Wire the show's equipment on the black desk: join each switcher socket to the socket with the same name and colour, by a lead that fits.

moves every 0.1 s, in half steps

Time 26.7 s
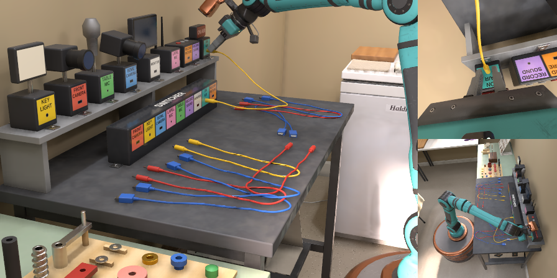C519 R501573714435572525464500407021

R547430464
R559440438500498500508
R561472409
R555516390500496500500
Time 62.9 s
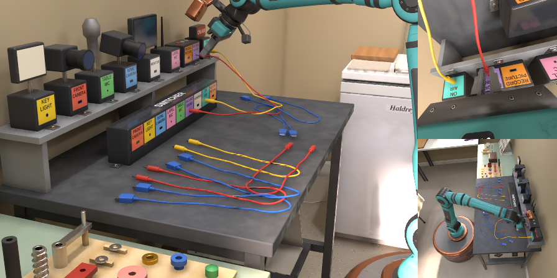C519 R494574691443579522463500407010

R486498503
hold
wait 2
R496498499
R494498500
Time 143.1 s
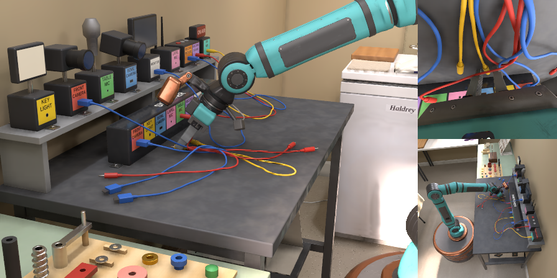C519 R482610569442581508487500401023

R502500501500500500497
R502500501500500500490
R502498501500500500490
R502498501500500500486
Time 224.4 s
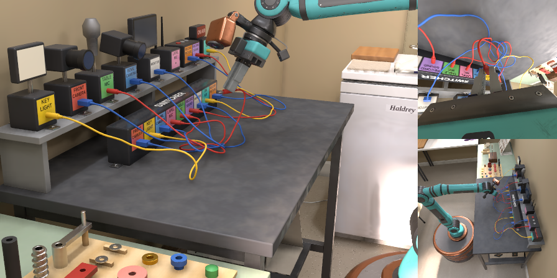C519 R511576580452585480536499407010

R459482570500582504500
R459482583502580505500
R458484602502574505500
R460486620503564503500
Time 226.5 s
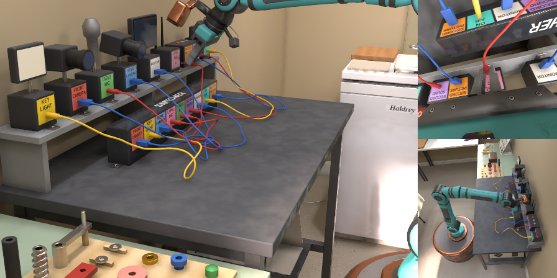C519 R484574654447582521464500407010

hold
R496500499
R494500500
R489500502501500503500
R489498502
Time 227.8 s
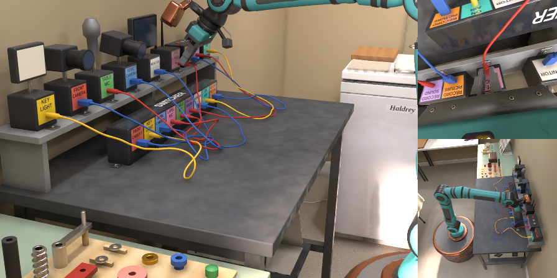C519 R479574656447582521463500407010

hold
hold
hold
R493498502
hold
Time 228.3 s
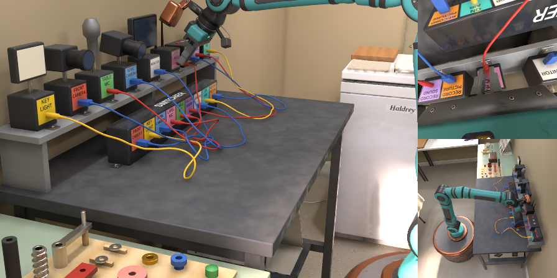C519 R478574656447582521464500407010

R490498503
R488500504
R485500505
R485500505
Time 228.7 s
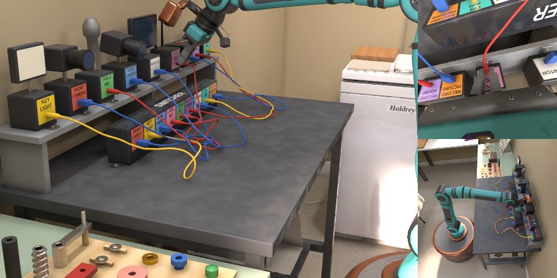C519 R478574656447582521464500407010

R485500505
hold
R485502505
R483502506
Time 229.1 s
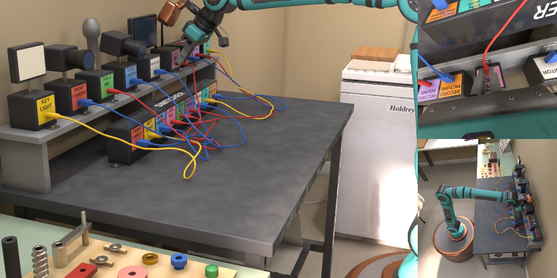C519 R477574656448583520464500407010

R480502508
R480502508
hold
hold
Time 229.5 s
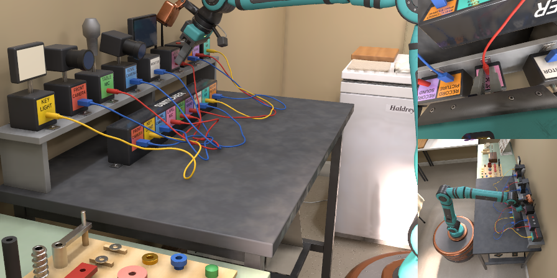C519 R476574657448583520464500407011

hold
R495500502
R503500499
R505498498
hold
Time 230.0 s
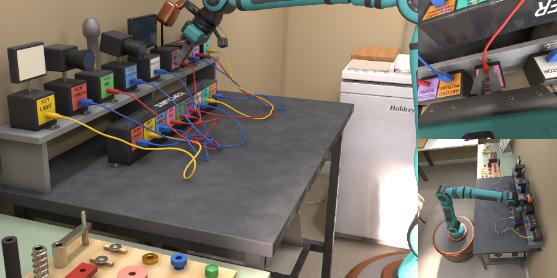C519 R476574657447582521464500407010

hold
R503498499
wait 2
R503498499500500500510
hold
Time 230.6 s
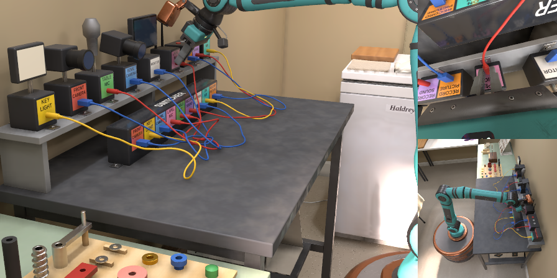C519 R476574657446582521464500407021

hold
hold
R508492495
R521480490
R538462484
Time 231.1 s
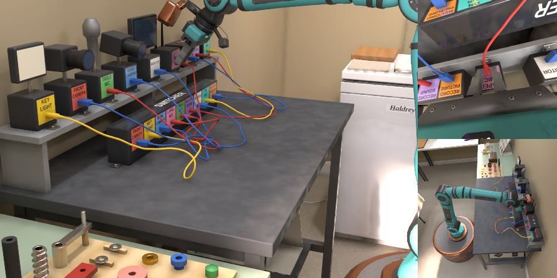C519 R477574656446582521464500407020

R557444478
R570432472500500500540
R579424469500500500540
R580424468500500500539
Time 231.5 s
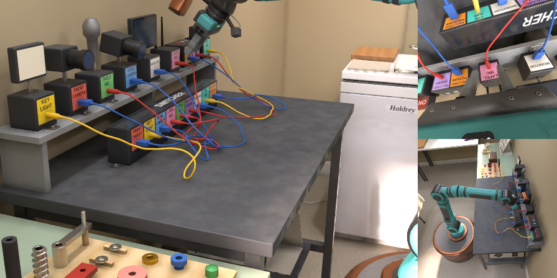C519 R487564653446582521464500407052

R580424468
R570432470
R558444476
R540462485
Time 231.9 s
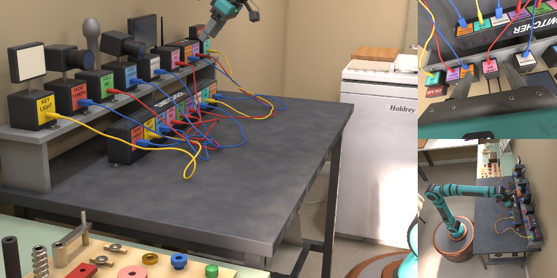C519 R498553648446581521464500407070

R522480491
hold
hold
hold
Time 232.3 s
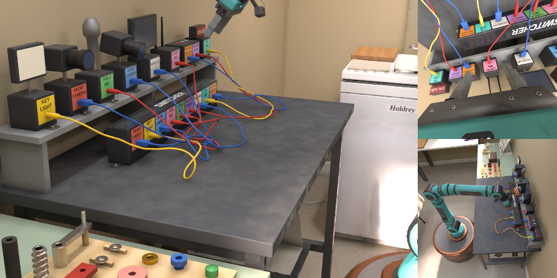C519 R501551647446582521464500407070

hold
hold
hold
hold
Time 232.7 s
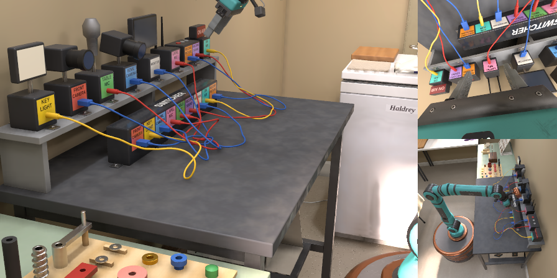C519 R501551647446582521464500407070

hold
hold
hold
hold
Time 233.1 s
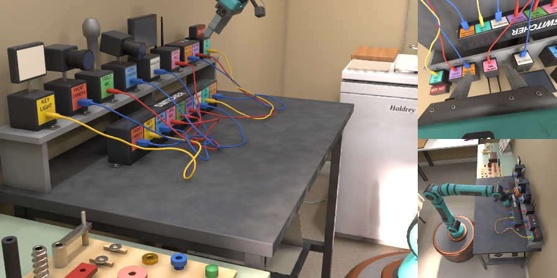C519 R501551647446582521464500407070

done
